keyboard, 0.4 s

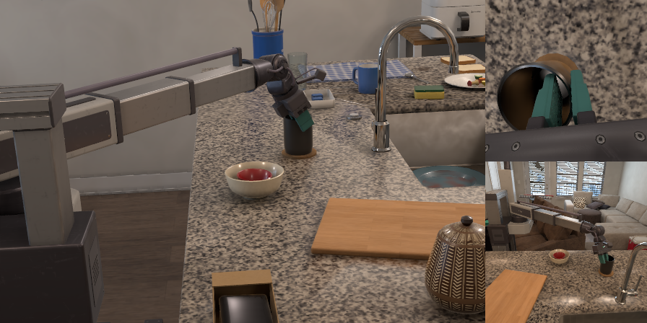R 135 598 2058, 44 87 22, 41 2 -91, 14. Base. Camera 1609, -2 32 95, 100 5 0

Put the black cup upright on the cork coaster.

> z14
